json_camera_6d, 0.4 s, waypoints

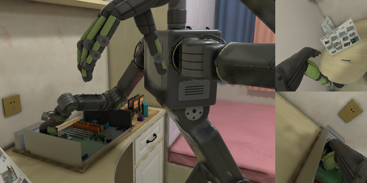R -377 228 1029, 0 97 24, -90 -11 43, 17, tips 15 25 124, 16 70 126, 6 43 74, -10 40 66, -21 39 60. L -19 -35 373, 0 96 26, 97 -7 23, 96, tips 15 12 123, 21 -106 124, 4 -106 125, -13 -107 122, -28 -104 102. Base. Camera 531, -1 -97 -25
{"right": {"position": [-0.377, 0.228, 1.029], "rotation": [-0.443, 0.216, -0.870, -0.896, -0.105, 0.431], "gripper": 0.017, "thumb": [0.015, 0.025, 0.124], "index": [0.016, 0.070, 0.126], "middle": [0.006, 0.043, 0.074], "ring": [-0.010, 0.040, 0.066], "little": [-0.021, 0.039, 0.060]}, "left": {"position": [-0.019, -0.035, 0.373], "rotation": [-0.244, -0.256, 0.935, 0.970, -0.068, 0.235], "gripper": 0.096, "thumb": [0.015, 0.012, 0.123], "index": [0.021, -0.106, 0.124], "middle": [0.004, -0.106, 0.125], "ring": [-0.013, -0.107, 0.122], "little": [-0.028, -0.104, 0.102]}, "base": [0.000, 0.000, 0.000]}

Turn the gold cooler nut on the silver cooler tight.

{"right": {"position": [-0.392, 0.223, 1.049], "rotation": [-0.447, 0.222, -0.866, -0.894, -0.104, 0.435], "gripper": 0.017, "thumb": [0.015, 0.024, 0.124], "index": [0.015, 0.068, 0.125], "middle": [0.006, 0.043, 0.074], "ring": [-0.010, 0.040, 0.066], "little": [-0.021, 0.039, 0.060]}, "left": {"position": [-0.017, -0.037, 0.376], "rotation": [-0.244, -0.254, 0.936, 0.970, -0.065, 0.235], "gripper": 0.096, "thumb": [0.015, 0.012, 0.123], "index": [0.021, -0.106, 0.124], "middle": [0.004, -0.106, 0.125], "ring": [-0.013, -0.107, 0.122], "little": [-0.028, -0.104, 0.102]}, "base": [0.000, 0.000, -0.001]}
